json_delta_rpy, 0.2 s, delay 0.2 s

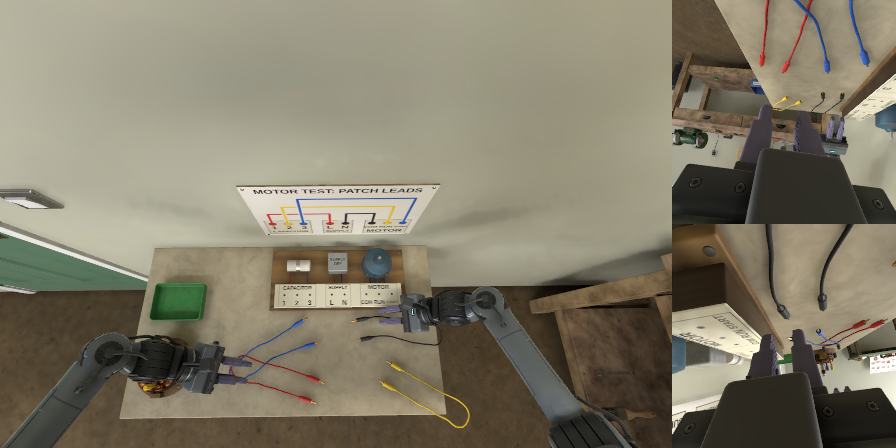R 292 -138 891, -3 71 -71, -100 -3 0, 19. L 158 222 989, -15 -69 -71, 98 -21 0, 26. Base. Head 0 69. Camera 216 0 1807, 36 0 -93, 0 -100 0

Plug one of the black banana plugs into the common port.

{"right": {"position": {"x": -0.6, "y": 14.6, "z": -10.2}}}
